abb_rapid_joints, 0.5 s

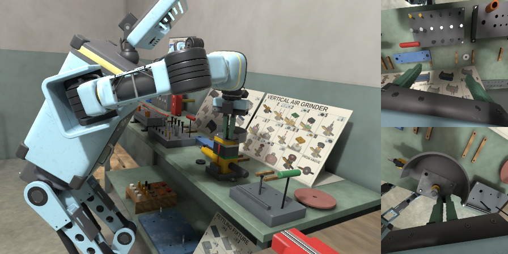R joints 139 30 -100 101 -72 88 3, 490 -116 161, 1 -1 -100, 92 -40 1, 9. L joints 152 79 -88 122 -65 115 -119, 348 387 255, 2 1 -100, -21 98 0, 106. Torso joints 387. Base. Camera 378 -1048 407, -2 97 -24, 100 3 7
T_ROB_R: MoveAbsJ [139.5,29.8,-99.6,101.0,-72.5,88.2,2.6], vmax, fine, tool0;
T_ROB_R: g_MoveTo 8.6;
T_ROB_L: MoveAbsJ [151.9,78.9,-88.0,122.0,-65.3,115.0,-119.2], vmax, fine, tool0;
T_ROB_L: g_MoveTo 105.8;
Set_torso [387.1];
Set_base [0.0,0.0,0.0];

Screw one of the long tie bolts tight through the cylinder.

T_ROB_R: MoveAbsJ [144.7,29.2,-106.0,101.4,-68.7,84.3,67.8], vmax, fine, tool0;
T_ROB_R: g_MoveTo 0.0;
T_ROB_L: MoveAbsJ [152.0,78.9,-87.9,122.2,-65.2,115.0,-119.0], vmax, fine, tool0;
